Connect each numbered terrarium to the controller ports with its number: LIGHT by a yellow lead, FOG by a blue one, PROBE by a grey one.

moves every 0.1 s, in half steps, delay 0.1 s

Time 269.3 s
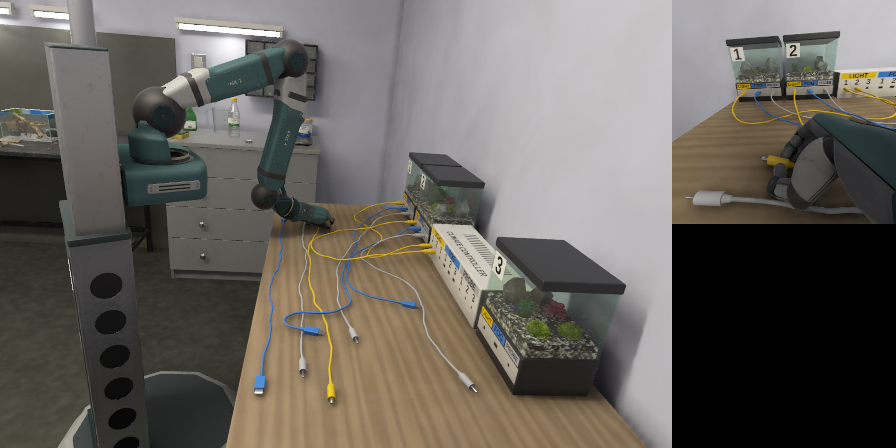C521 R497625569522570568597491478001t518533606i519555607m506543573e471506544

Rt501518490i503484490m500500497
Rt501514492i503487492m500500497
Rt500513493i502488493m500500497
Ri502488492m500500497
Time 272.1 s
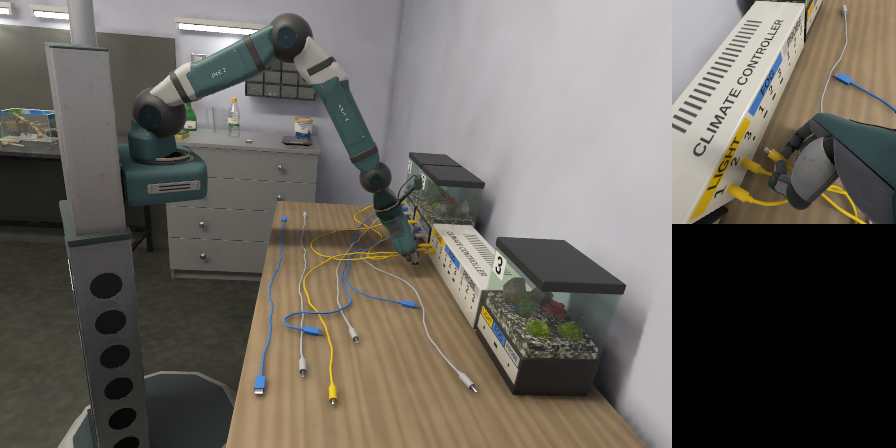C521 R561616506552565556508562422000t519536606i519555608m507545563e475495503

R504504491t502518489i504482487m500500499
Rt501514492i503486490m500501498
R500500498500500500500t501510495i503489493
Rm500500499
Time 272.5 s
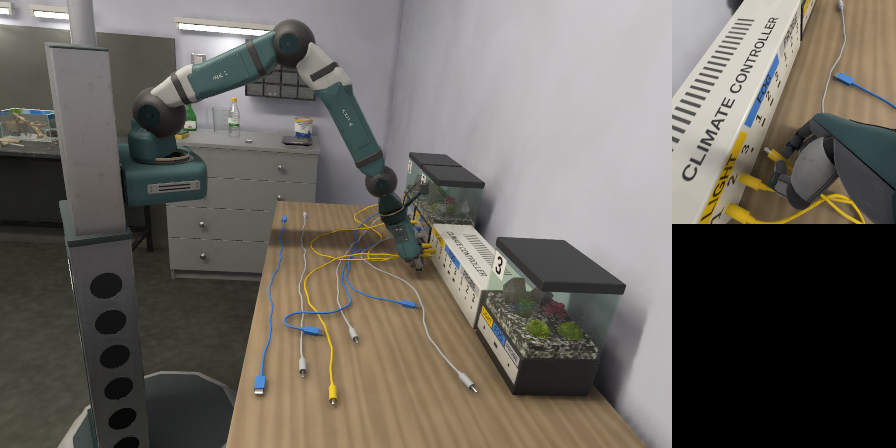C521 R563617504553565555505563422000t519536606i519555608m507545562e476497502

R500500500m500499501
hold
hold
hold
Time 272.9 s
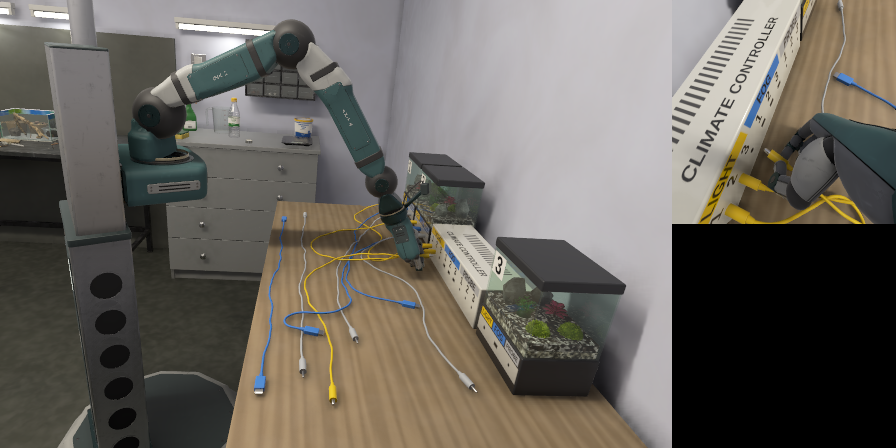C521 R563617504553565555504563422000t519535606i519555608m507545562e476498502

R500500500497496503500
R500498500496490507500
R504500501493482513500
R508502502490476516500
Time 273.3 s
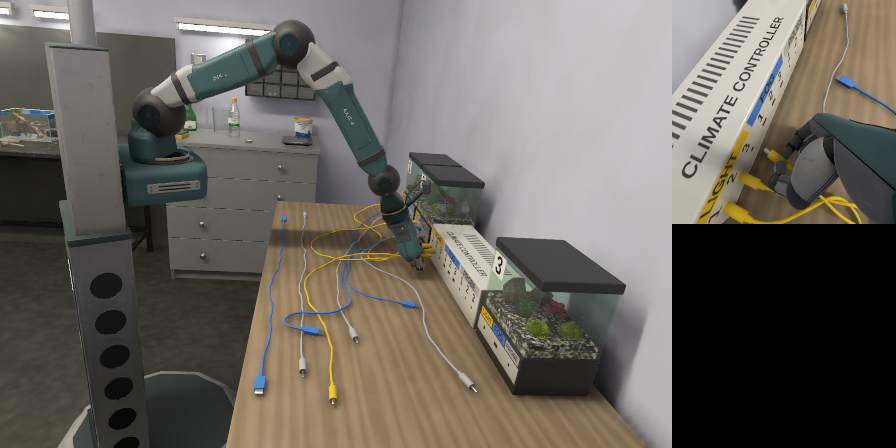C521 R563617504547568556506561421000t519535606i519555608m507545562e477498502

R510504502493478515500
R506504501495484511500
R502502500
R502502500500496502500
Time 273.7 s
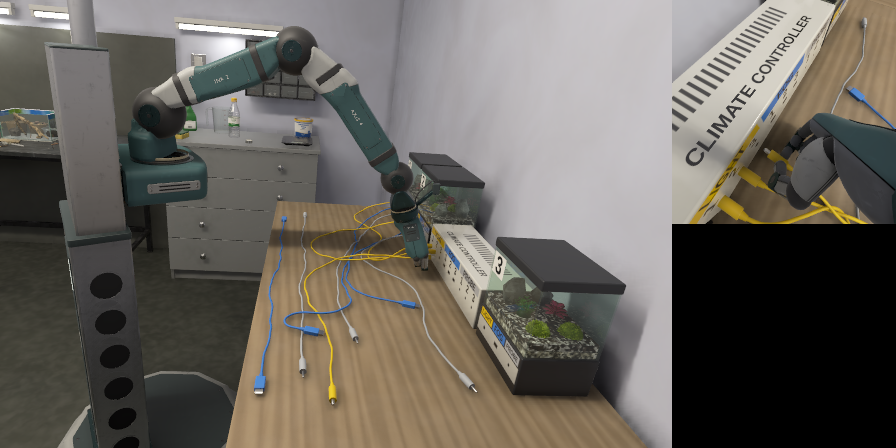C521 R564618504532575558512558419000t519535606i519555608m507545562e478501501

hold
hold
hold
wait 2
R492500498
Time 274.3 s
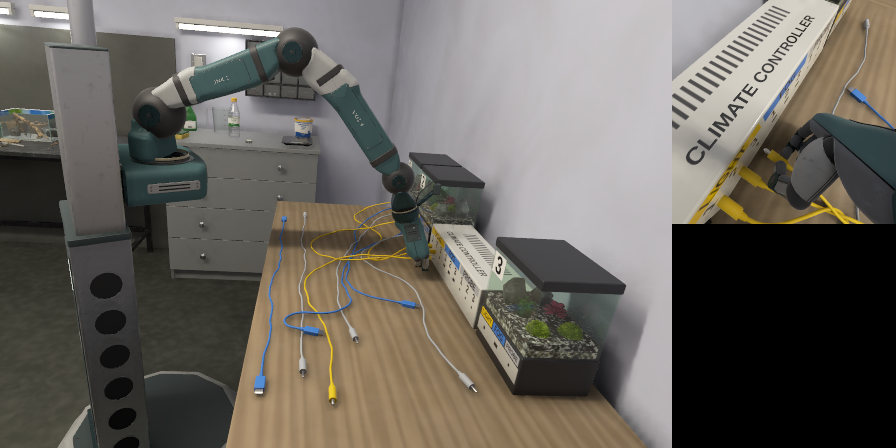C521 R564618504531575558512558419000t519535606i519555608m507545562e478501501

R484498497499498496500
R481494494495490487500
R480490489489482475500
R485488484481474463500
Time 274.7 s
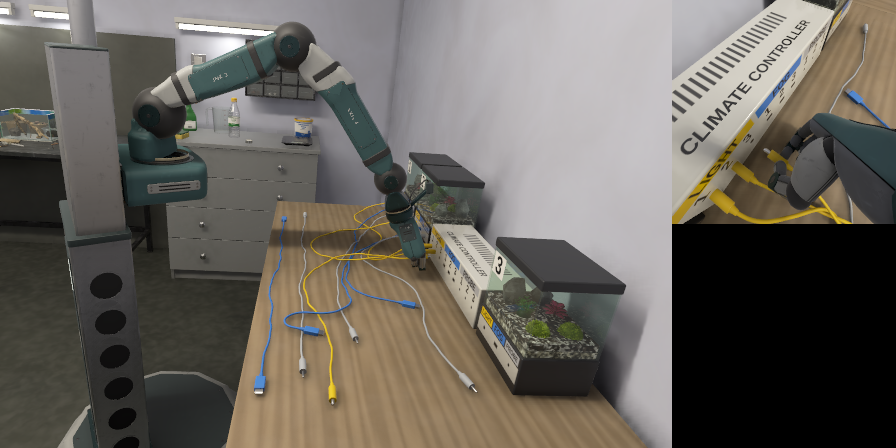C521 R561618503534574558520554418000t519535606i519555608m507545562e477499501

R490488481475468456500t500512494i503488491
R494498482469468454500t500514492i503486489
R494508482467472454500t501516490i504484487
R494518482465476455500t502519489i505482486
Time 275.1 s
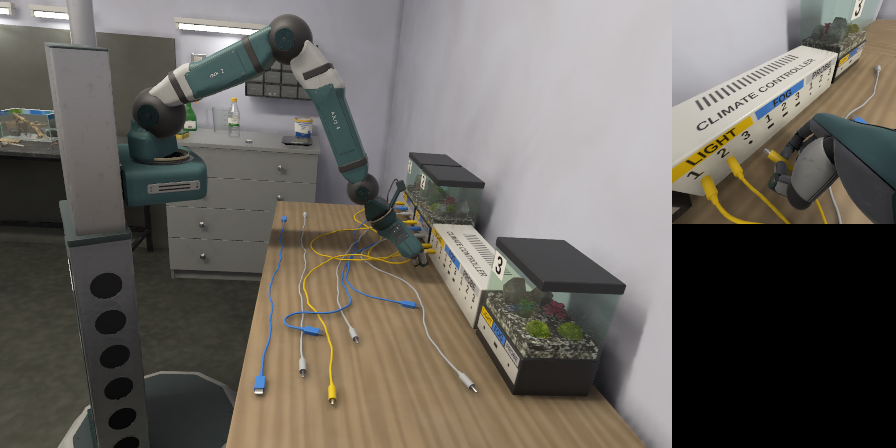C521 R560616499545573552552527419000t519535606i519555608m507545562e475495499

R493522484466480460500t502521487i505480484
R496528489474486470500t503523485i506478482
R497530493484492480500
R498524498492496490500t502521486i505479483
